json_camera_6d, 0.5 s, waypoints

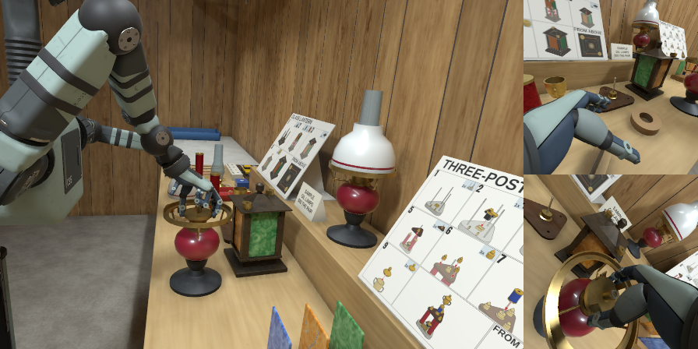R -155 92 843, -8 97 25, 96 1 27, 62, tips 12 2 105, 20 76 105, 4 76 105, -8 35 48. L -270 68 1237, 5 76 -64, -99 -4 -13, 81, tips 13 10 103, 18 -89 104, 3 -90 105, -11 -90 102. Base. Camera 502, 8 -97 -25
{"right": {"position": [-0.155, 0.092, 0.843], "rotation": [-0.255, -0.260, 0.931, 0.964, 0.011, 0.267], "gripper": 0.062, "thumb": [0.012, 0.002, 0.105], "index": [0.020, 0.076, 0.105], "middle": [0.004, 0.076, 0.105], "ring": [-0.008, 0.035, 0.048]}, "left": {"position": [-0.270, 0.068, 1.237], "rotation": [0.125, -0.644, -0.755, -0.991, -0.040, -0.129], "gripper": 0.081, "thumb": [0.013, 0.010, 0.103], "index": [0.018, -0.089, 0.104], "middle": [0.003, -0.090, 0.105], "ring": [-0.011, -0.090, 0.102]}, "base": [0.000, 0.000, 0.000]}

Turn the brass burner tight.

{"right": {"position": [-0.155, 0.092, 0.843], "rotation": [0.040, -0.241, 0.970, 0.996, 0.088, -0.020], "gripper": 0.047, "thumb": [0.016, 0.047, 0.095], "index": [0.018, 0.052, 0.102], "middle": [0.004, 0.052, 0.100], "ring": [-0.008, 0.035, 0.048]}, "left": {"position": [-0.270, 0.068, 1.237], "rotation": [0.125, -0.643, -0.755, -0.991, -0.040, -0.129], "gripper": 0.081, "thumb": [0.013, 0.010, 0.103], "index": [0.018, -0.089, 0.104], "middle": [0.003, -0.089, 0.105], "ring": [-0.011, -0.090, 0.102]}, "base": [0.001, 0.000, 0.000]}
